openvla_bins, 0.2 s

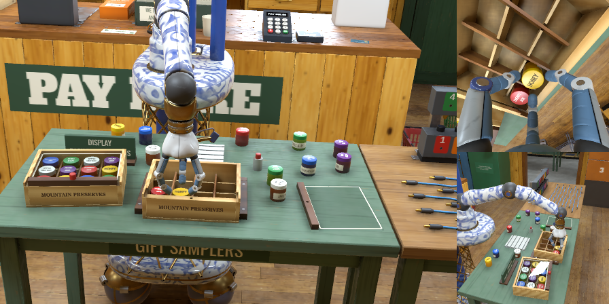R -117 83 1409, -3 91 41, -3 41 -91, 48, tips 0 -32 146, 28 16 146, -28 16 146. Base. Camera 760, 4 -90 -43

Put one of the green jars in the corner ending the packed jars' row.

136 116 129 128 119 124 92 128 128 128 128 128 128 128 128 128 128 128 128
